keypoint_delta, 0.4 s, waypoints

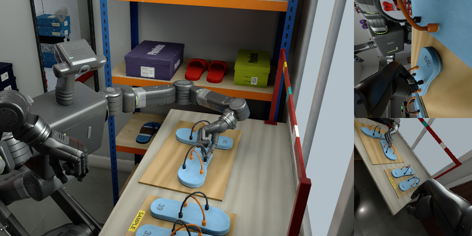R -236 511 674, 0 100 0, 97 0 25, 10, tips 15 29 124, 15 65 125, 6 44 74, -10 41 66, -22 39 59. L 127 703 1087, -16 61 -78, 98 0 -20, 0, tips 15 -38 125, 17 -51 126, 6 -43 71, -10 -40 63, -21 -39 57. Base. Camera 766, 1 45 89, 100 -3 0

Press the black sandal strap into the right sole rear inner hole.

R500500500496500499505500501t500500500i500500500m500500499r500500500l500500500 L499501499507500500498501502t501485495i502514495m500500495r500500496l500499497 B500500500
